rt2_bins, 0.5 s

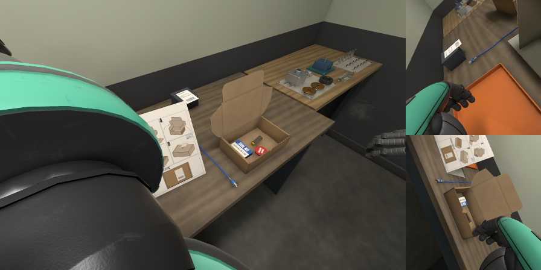R 588 -98 247, 29 16 -94, -29 95 8, 88, tips 15 -4 124, 21 98 126, 4 98 125, -12 99 122, -28 99 105. L 113 726 127, 5 0 -100, -99 11 -5, 81, tips 15 2 124, 21 -95 125, 4 -95 125, -12 -95 122, -28 -96 106. Base. Head 46 46. Camera 60 58 614, 48 50 -72, 72 -70 0

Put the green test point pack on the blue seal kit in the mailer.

0 128 128 128 128 128 128 21 128 128 128 128 128 128 128 128 128 128 128 128 128 128 128 92 121 115 129 138 118 38 128 128 128 128 128 128 128 128 128 128 128 128 128 128 128 128 128 128 128 128
